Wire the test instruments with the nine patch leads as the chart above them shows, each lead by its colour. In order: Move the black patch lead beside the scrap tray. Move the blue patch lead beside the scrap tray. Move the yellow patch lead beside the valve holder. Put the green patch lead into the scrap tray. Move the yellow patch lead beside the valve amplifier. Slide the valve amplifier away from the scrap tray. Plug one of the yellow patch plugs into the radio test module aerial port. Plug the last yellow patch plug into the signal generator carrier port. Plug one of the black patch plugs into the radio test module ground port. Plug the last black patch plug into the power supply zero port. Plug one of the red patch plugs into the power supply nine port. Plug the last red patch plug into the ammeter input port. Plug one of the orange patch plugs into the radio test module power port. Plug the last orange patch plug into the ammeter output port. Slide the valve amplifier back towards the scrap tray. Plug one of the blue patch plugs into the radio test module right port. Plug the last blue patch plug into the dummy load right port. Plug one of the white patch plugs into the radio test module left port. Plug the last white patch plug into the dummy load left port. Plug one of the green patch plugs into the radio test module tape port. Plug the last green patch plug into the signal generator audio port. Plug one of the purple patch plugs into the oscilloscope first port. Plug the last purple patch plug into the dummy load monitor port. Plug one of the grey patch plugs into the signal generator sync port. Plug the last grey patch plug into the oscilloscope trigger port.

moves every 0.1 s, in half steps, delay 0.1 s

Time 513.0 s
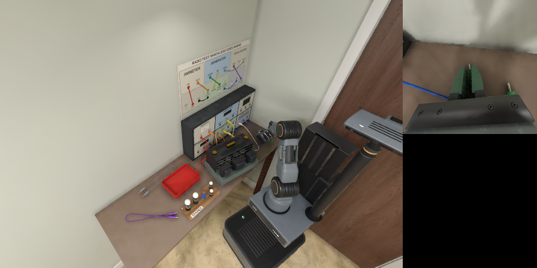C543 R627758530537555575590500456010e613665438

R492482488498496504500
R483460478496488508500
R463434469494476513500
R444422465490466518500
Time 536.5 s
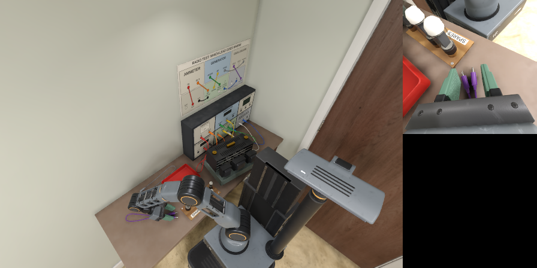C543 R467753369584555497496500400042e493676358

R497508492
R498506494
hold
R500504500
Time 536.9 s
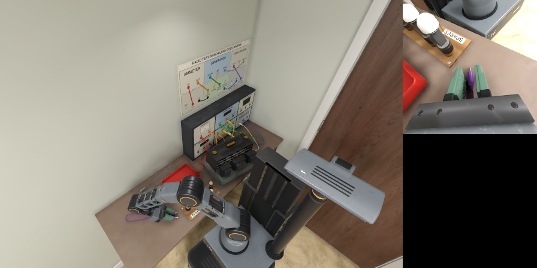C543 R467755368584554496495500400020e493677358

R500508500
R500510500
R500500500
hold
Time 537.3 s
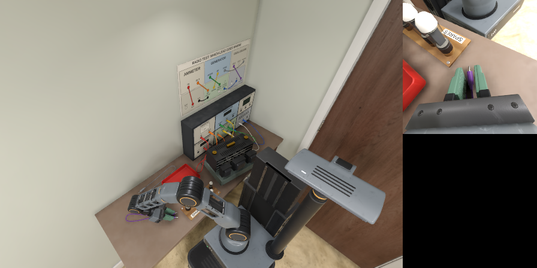C543 R467755368584554496495501400020e492677358

hold
hold
hold
hold
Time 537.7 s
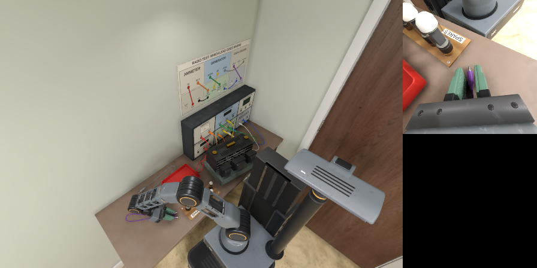C543 R467755368584554496495500400020e493677358

hold
R500506500
R500510500
R500500500
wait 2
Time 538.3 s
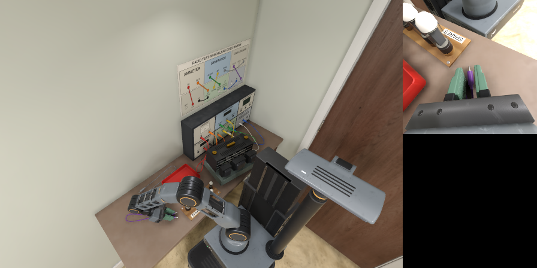C543 R467755368584554496495501400020e493677358

hold
hold
hold
hold
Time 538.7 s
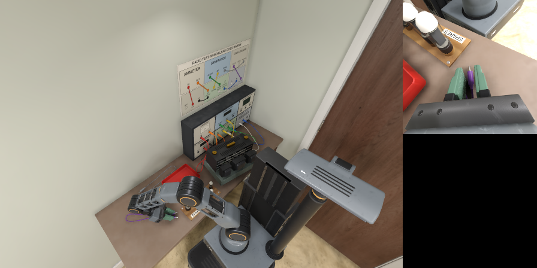C543 R467755368584554496495500400020e493677358

R500500500499500498534
hold
hold
hold
hold
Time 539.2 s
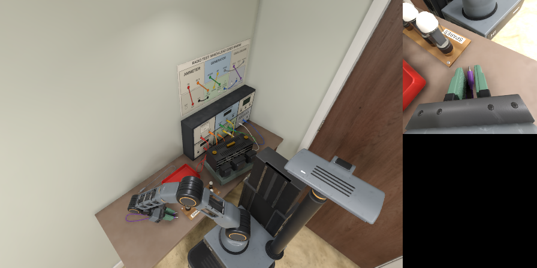C543 R467755368584554496495500400023e492678358

hold
hold
hold
hold
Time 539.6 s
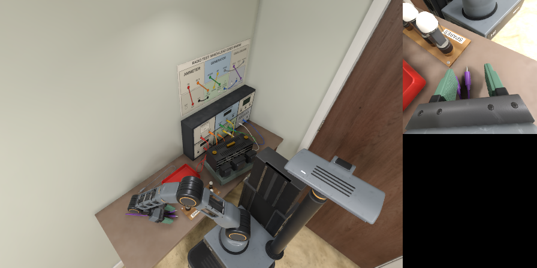C543 R467755368584554496495500400054e492678358

R500498500
R500496500
hold
R500498500
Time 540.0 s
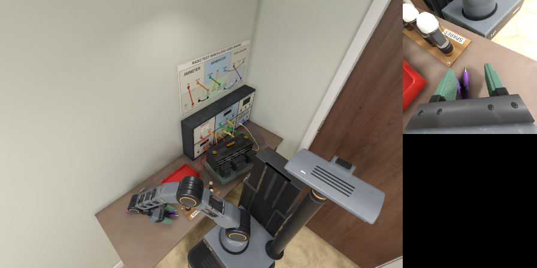C543 R467754368584554496495500400054e493677358

hold
hold
R501498509501500502466
R501498516
R500498514499500503500
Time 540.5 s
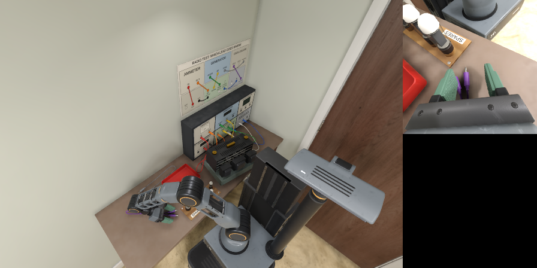C543 R467754368584554496495500400054e493677358

hold
hold
hold
hold
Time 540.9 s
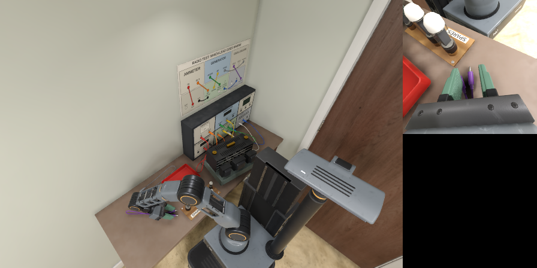C543 R467754370583555496495500400030e493677359

hold
hold
R500506500
R500510500
R500512500
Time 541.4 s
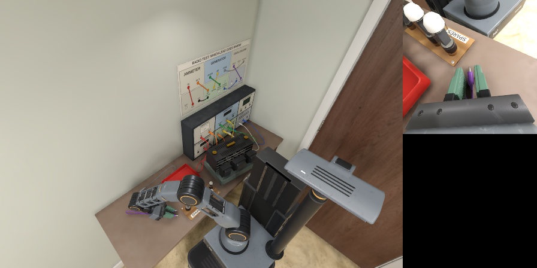C543 R467755370583555496495500400020e493677359

R500512500
R500500500
hold
hold
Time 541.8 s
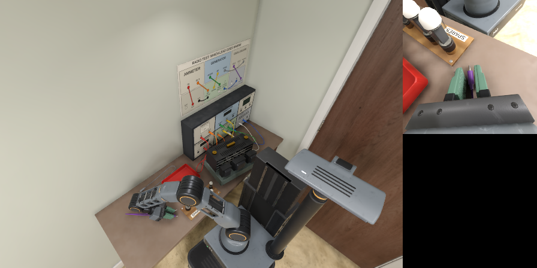C543 R467755370583555496495500400020e493677359

hold
hold
hold
hold
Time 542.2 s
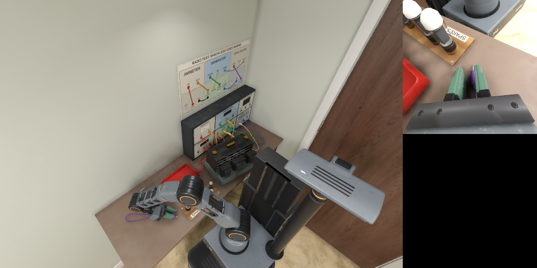C543 R467755370583555496495500400020e493677359

hold
R500504500
R500510500
R500500500
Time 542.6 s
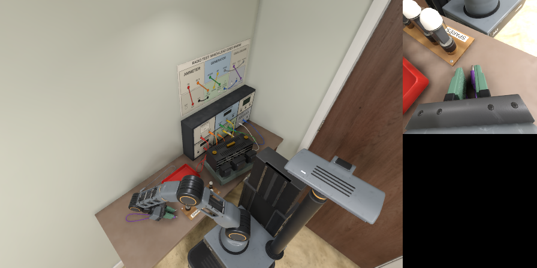C543 R467756370583555496495500400019e492678359

hold
hold
hold
hold
hold
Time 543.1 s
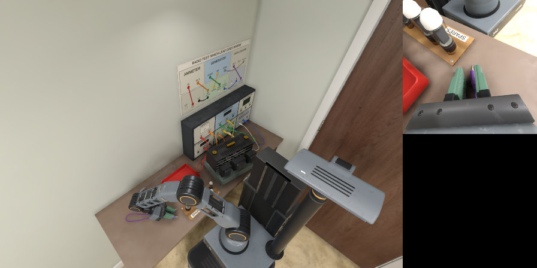C543 R467755370583555496495500400020e493677359

hold
R498500501500500500534
hold
R500500500
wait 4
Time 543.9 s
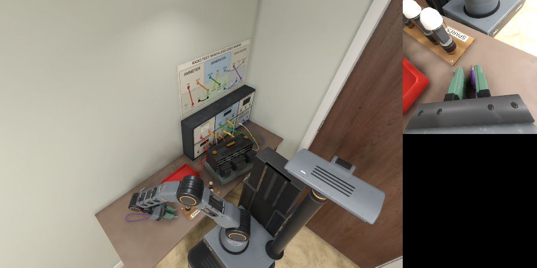C543 R467755370583555496495500400020e493678359

hold
hold
hold
hold
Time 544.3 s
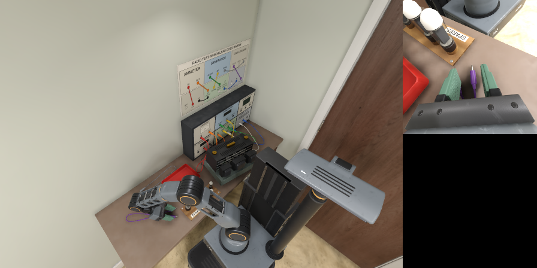C543 R467755370583555496495500400050e493677359

hold
hold
R500498500
R500492500
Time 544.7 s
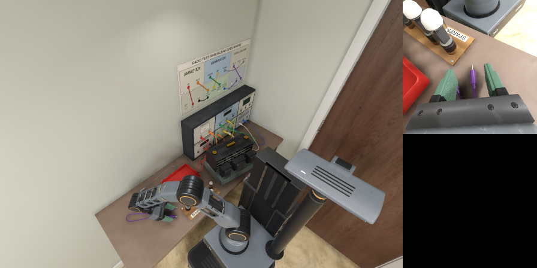C543 R467755370583555496495500400054e493677359

hold
hold
hold
R502500499500502500471
R502500496501504497500
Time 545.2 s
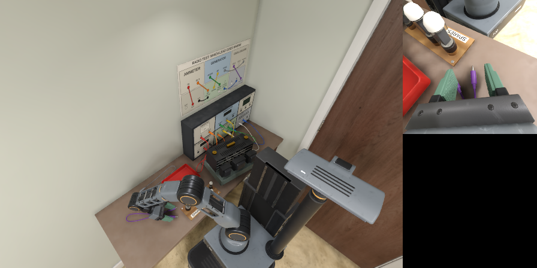C543 R467754370583555496495500400054e493677359

R501502494501506497500
R499508496
R499510498
R499512498
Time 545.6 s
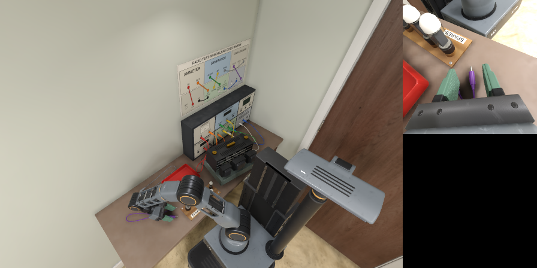C543 R467755369584554494492500400042e492678359

R500512500
R500512500
R500512500
R500512500
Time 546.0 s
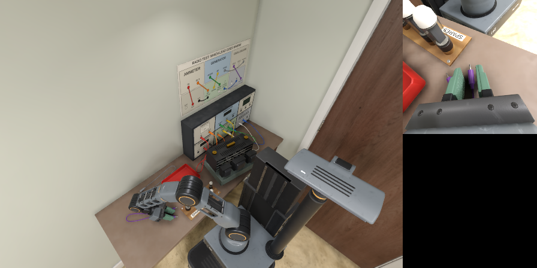C543 R467757369584554494492500400025e491679359

R500500500
hold
hold
hold
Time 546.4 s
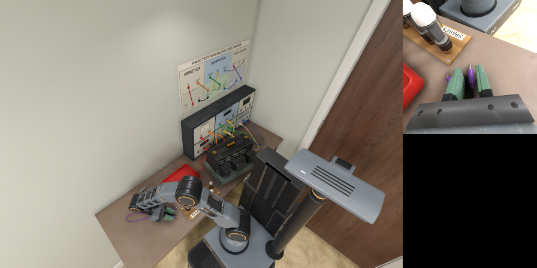C543 R467758369584554494492500400025e491679359

hold
hold
R500500500500500500475
hold
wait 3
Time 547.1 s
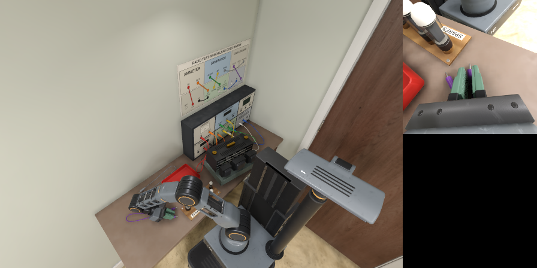C543 R467758369584554494492500400010e491679359

hold
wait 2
R496484498499510506500
R491466494498520511500
R492446488497530514500
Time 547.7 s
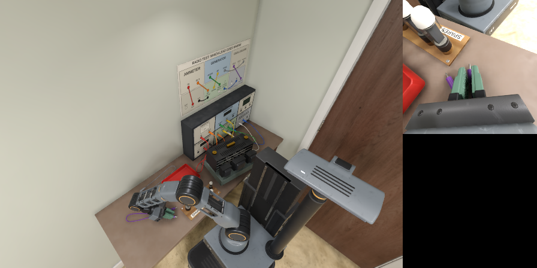C543 R466756369582556490488499401010e492678359

R496436483497536514500
R495430482497540514500
R491430482495542515500
R482424483493546519500
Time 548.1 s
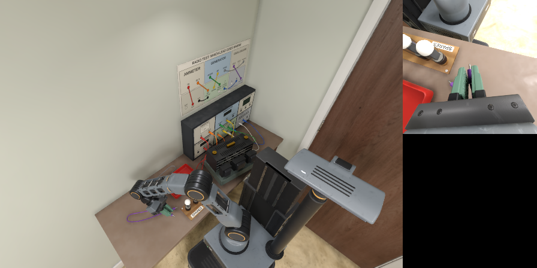C543 R464740365568565465459494409010e503669361

R477412484493550522500
R475390483490558525500
R475370480486566526500
R478358481483568525500
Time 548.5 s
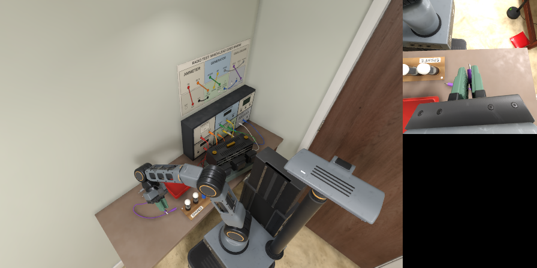C543 R459718361535571439428479434010e518662360

R477350484480570525500
R475346488479568526500
R471340493475568528500
R472336497473568528500
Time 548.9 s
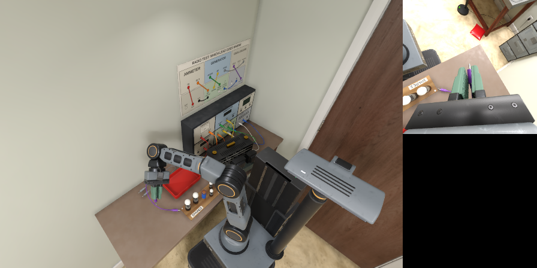C543 R454686359487563423412457479010e534656355

R475332502469566525500
R477330505466564525500
R479326509464562526500
R485330510462558525500
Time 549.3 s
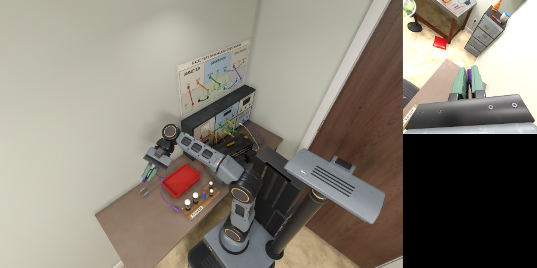C543 R449651360443539428423443530010e545655349

R491334511459552525500
R502356511460542524500
R511378509464532521500
R513398508469524518500
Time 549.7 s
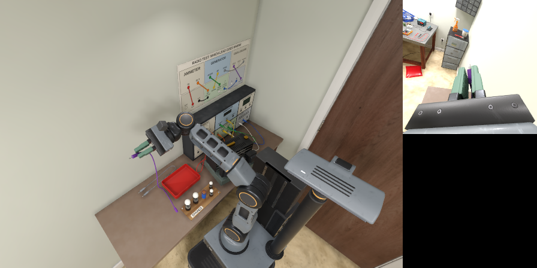C543 R449623361420513442445445563010e549655346

R511412509471520517500
R512418511472518516500
R512424511476518514500
R507440510482516512500
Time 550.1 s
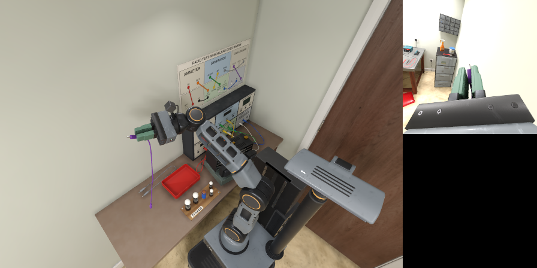C543 R452604363412492453461455580010e552655344

R503458508487510509500
R501480504492506506500
R499494503
hold
